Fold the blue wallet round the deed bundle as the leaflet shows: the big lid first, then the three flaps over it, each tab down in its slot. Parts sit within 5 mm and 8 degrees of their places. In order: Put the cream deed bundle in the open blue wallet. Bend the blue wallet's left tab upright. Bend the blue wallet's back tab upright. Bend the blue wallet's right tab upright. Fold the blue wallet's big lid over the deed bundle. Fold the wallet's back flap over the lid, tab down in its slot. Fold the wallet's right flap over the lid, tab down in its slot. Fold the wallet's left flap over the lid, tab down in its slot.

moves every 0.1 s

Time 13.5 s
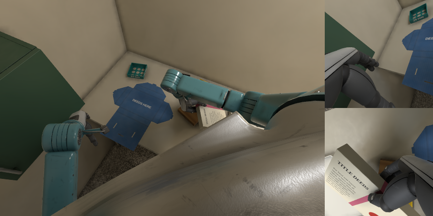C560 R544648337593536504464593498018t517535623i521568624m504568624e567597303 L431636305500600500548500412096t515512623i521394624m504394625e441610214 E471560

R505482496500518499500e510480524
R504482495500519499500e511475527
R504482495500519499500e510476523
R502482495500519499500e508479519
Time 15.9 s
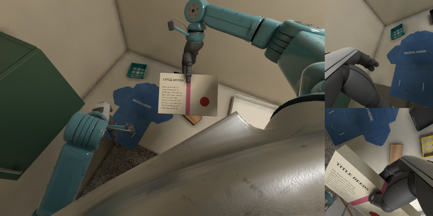C560 R521609342493537407503593537018t516535623i521568624m505568625e578561329 L455625306499600501531501405096t515512623i521394624m504394625e431607223 E471560

R486487518499519500500 L532485502499507499500
R487488519500518500500 L530486502499506499500
R487488520500518500500 L527487501500506500500
R488489521500519500500 L524489501500506500500
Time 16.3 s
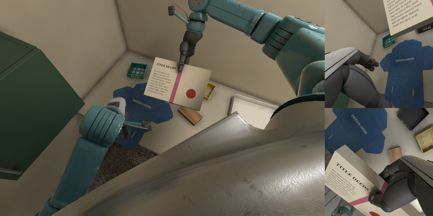C560 R514605351468537413513593535018t515535623i521568624m505568625e576560330 L468619307499600500522500402096t515512623i521394624m504394625e436606230 E471560

R488489522500518500500 L521490501500505499500
R491492521499516500500 L519491501500505499500e501495513
R493494518499514500500 L515493501500505500500e493494514
R496496510 L508496500500503500500e494496509
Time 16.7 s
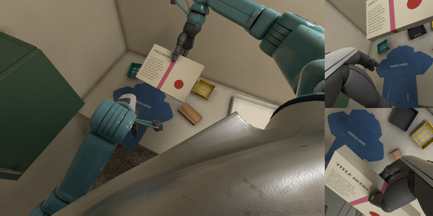C560 R510602360449537423521593531018t515535623i521568624m505568625e574559331 L475615307500600500515500401096t515512623i521394624m504394625e437604235 E471560

R499497503500502501500
hold
L500500500
hold
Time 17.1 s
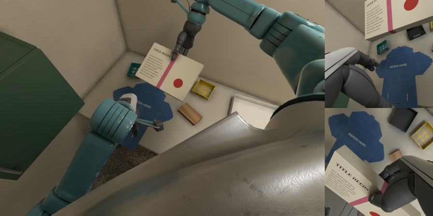C560 R510602360449538423521593531018t515535623i521568624m505568625e574559331 L475615307500600500514500401096t515512623i521394624m504394625e437604236 E471560

hold
B504502502
B515506509
B530511517
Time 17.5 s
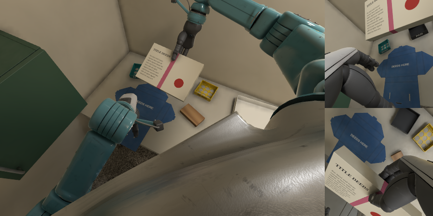C560 R510601361448538423521593532018t515535623i521568624m505568625e575559331 L475615308500600500514500401096t515512623i521394624m504394625e436604236 E471560

B541515524
B547517527
B546517527
R501498498 B538514522
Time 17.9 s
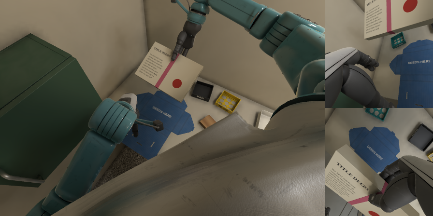C560 R510602360449538423521593531018t515535623i521568624m505568625e578559328 L476615307500600500514500401096t515512623i521394624m504394625e439604234 E471560

R502498497 B525509515
B510504506
hold
hold
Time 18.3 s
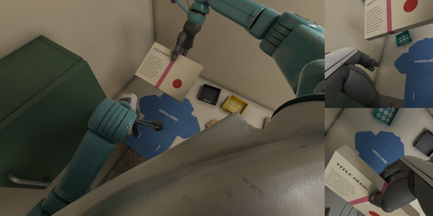C560 R510602360449538423521593531018t515535623i521568624m505568625e574559331 L475615307500600500514500401096t515512623i521394624m504394625e436604236 E471560

hold
hold
hold
hold
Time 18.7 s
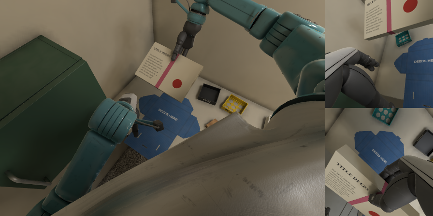C560 R510602360449538423521593531018t515535623i521568624m505568625e575559331 L475615307500600500514500401096t515512623i521394624m504394625e437604236 E471560

hold
hold
hold
hold
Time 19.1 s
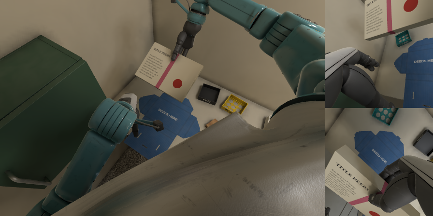C560 R510602360449538423521593531018t515535623i521568624m505568625e574559331 L475615307500600500514500401096t515512623i521394624m504394625e437604236 E471560

R500501500t503529486m500485494 L500502500
R501506499e499510499 L500507499e500507500
R500511499e499518499 L500512499e500513501
R500515500e499523500 L500516500e500518501
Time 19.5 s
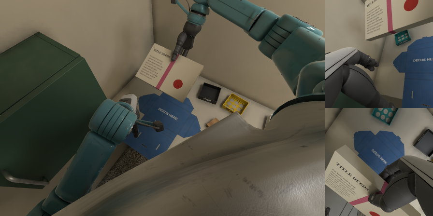C560 R510602360449538423521593531018t516535623i521568624m505568624e574559330 L475616307500600500514500401096t515512623i521394624m504394625e437603236 E471560

R500518501e498524500 L500519501e500520501
R500523500e498526500 L500524500e500522499
R500525499e498527499 L500526499e499522498
R500522499e499525500 L500523499e499521499
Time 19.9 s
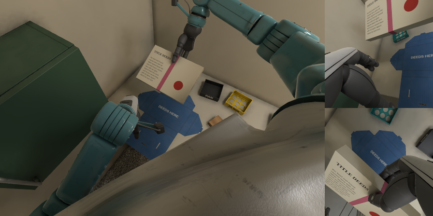C560 R511604359449538423521593531018t516535623i521568624m505568624e574562329 L476617306500600500514500401096t515512623i521394624m504394625e437603234 E471560

R500519500e499523501 L500520500e500521501
R500520500e499523501 L500521500e500521501
R500520500e500523501 L500520500e500521501
R500519500e500523501 L500520499e500521501
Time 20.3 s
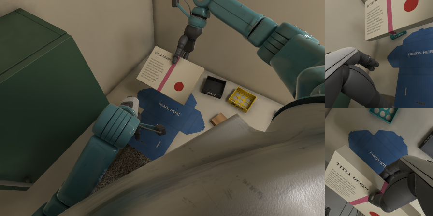C560 R511604358449538423521593531018t516535623i521568624m505568624e574563328 L477617305500600500514500401096t515512623i521394624m504394625e437603233 E471560

R500518500e500523501 L500520499e500521501
R500519500e500523501 L500521500e499521501
R500519500e500522501 L500520500e500521502
R500520500e500523501 L499521500e500522501
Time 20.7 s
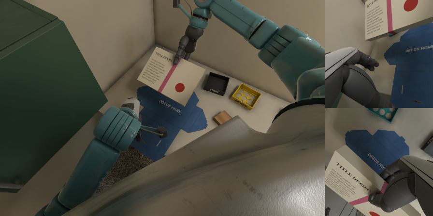C560 R512604357449538423521593531018t516535623i521568624m505568624e575564327 L477617304500600500514500401096t515512623i521394624m504394625e438604232 E471560

R500519499e501523501 L500520500e500522502
R500520499499500500500e501523501 L500521499e500522502
R500520500e500523501 L500521499e500522502
R501520500e500524501 L500521500e498522502
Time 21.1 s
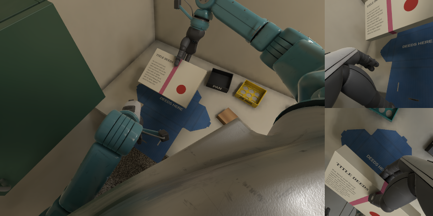C560 R513604355449538423521593531018t516535623i521568624m505568624e577565326 L478617302500600500514500401096t515512623i521394624m504394625e439604231 E471560

R501519500e501523501 L500520500e496520504
R500519500e501522502 L500520500e494519506
R500519500e501523502 L500521500e492519507
R500520500e501524501 L500522500499500499500e493520506
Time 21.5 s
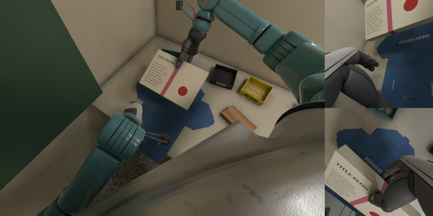C560 R514604353449538423521593531018t516535623i521568624m505568624e579566324 L480617300500600500514500401096t515512623i521394624m504394625e437604231 E471560

R500520500e501523501 L500523500e497521504
R500519500e501523502 L500524500499500499500e499522502
R500518500e501523502 L499524500498500499500e500523502
R500516500e501523502 L499521500e500522504
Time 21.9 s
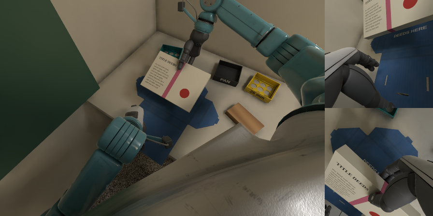C560 R516603350449538423521593531018t516535623i521568624m505568624e581567322 L481618297502600497515497401096t515512623i521394624m504394625e438604230 E471560

R500511500e502520502 L500516501e501520505
R500506499e501514501 L500510500e501513503
Re500507499 L500504499499500500500
hold
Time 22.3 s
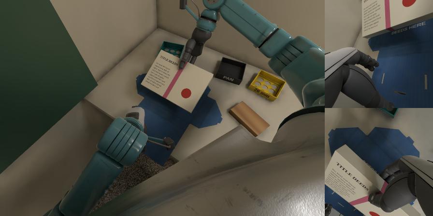C560 R516601349449538423521593531018t516535623i521568624m505568624e582568321 L482617296502600497514496401096t515512623i521394624m504394625e439605230 E471560

L500501500500500500500
hold
hold
R501509500500500500500e503499499
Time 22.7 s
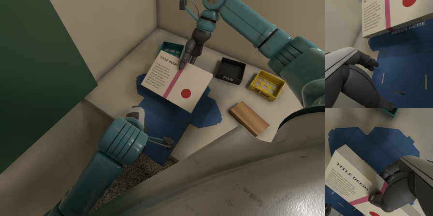C560 R516601349449538423521593531018t516535623i521568624m505568624e582569321 L482617296502600497514497401096t515512623i521394624m504394625e439605230 E471560

R501518499501499500500e504498499
R501523499501499499500e502501498
R501523499
R501522499500500499500
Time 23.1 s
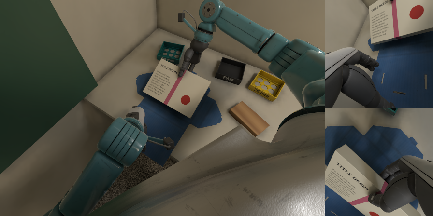C560 R517612348450540423522592533018t516535623i521568624m505568624e582569321 L482617296502600497514497401096t515512623i521394624m504394625e439605230 E471560

R500519500501500500500
R500515500
R500512499501500499500t501522491i500486497m500489496
R501508500502499498500t500508498i500495499m500496499
